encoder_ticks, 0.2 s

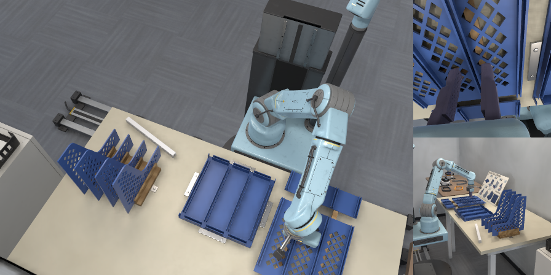R joints -56 32 -44 99 6 70 165, 512 213 84, 0 -1 -100, -2 -100 1, 26. Torso joints 323. Base. Camera 912 112 1252, -47 -21 -86, -40 92 -1
1413,2416,1546,3173,2117,2843,3920,26,323,0,0,2048

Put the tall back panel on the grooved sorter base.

1392,2442,1514,3186,2161,2831,3894,26,324,0,0,2048
